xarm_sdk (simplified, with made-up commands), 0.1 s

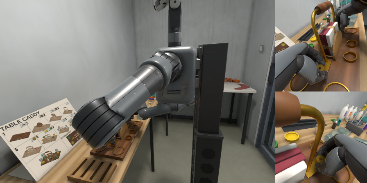R 396 -132 49, 32 13 -94, 54 -84 7, 20, tips 16 29 123, 25 66 124, 6 65 124, -14 43 56. L 395 94 48, -21 -29 -93, -67 74 -7, 17, tips 19 -31 123, 25 -61 124, 6 -67 124, -14 -43 57. Base. Camera 16 722 545, 30 -91 -27, -95 -29 -6
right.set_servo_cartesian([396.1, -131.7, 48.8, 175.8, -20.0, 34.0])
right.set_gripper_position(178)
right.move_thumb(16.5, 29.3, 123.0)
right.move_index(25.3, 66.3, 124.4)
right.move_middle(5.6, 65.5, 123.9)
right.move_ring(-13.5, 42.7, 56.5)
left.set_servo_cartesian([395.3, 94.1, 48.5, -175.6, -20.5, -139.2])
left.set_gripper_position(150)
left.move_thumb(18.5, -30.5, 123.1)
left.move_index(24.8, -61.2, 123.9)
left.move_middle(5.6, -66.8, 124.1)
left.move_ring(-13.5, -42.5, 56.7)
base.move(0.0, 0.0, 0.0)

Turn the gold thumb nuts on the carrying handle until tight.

right.set_servo_cartesian([396.2, -132.4, 49.3, 175.8, -20.1, 33.8])
right.set_gripper_position(190)
right.move_thumb(16.5, 28.2, 123.0)
right.move_index(25.3, 67.4, 124.4)
right.move_middle(5.6, 66.5, 123.9)
right.move_ring(-13.3, 42.0, 57.1)
left.set_servo_cartesian([395.4, 91.7, 48.9, -175.6, -20.6, -139.2])
left.set_gripper_position(163)
left.move_thumb(18.5, -29.7, 123.1)
left.move_index(24.8, -62.7, 123.9)
left.move_middle(5.6, -67.8, 124.1)
left.move_ring(-13.4, -42.5, 56.8)
